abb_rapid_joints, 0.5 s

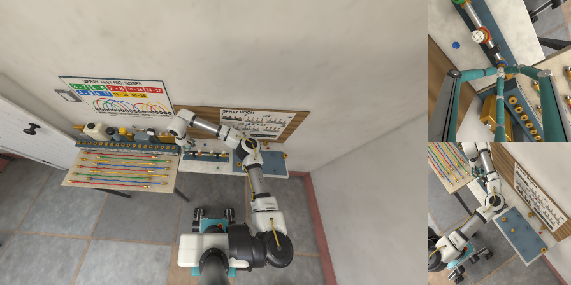R joints 92 -2 -81 68 -100 96 132, 549 185 92, 7 0 -100, -45 89 -3, 15, tips 0 -12 199, 14 8 198, -10 7 199. Torso joints 282. Base. Camera 125 -1 980, 47 1 -88, 1 -100 0
MoveAbsJ [92.3,-2.0,-80.8,67.9,-100.2,96.1,132.0], vmax, fine, tool0;
g_MoveTo 14.9;
Set_thumb [0.0,-12.4,198.6];
Set_index [14.0,8.5,198.0];
Set_middle [-10.4,7.5,198.9];
Set_torso [282.1];
Set_base [0.0,0.0,0.0];

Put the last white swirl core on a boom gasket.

g_MoveTo 23.7;
Set_thumb [0.0,-16.2,198.1];
Set_index [17.0,10.2,198.1];
Set_middle [-15.0,9.8,199.1];
Set_base [0.0,0.1,0.0];
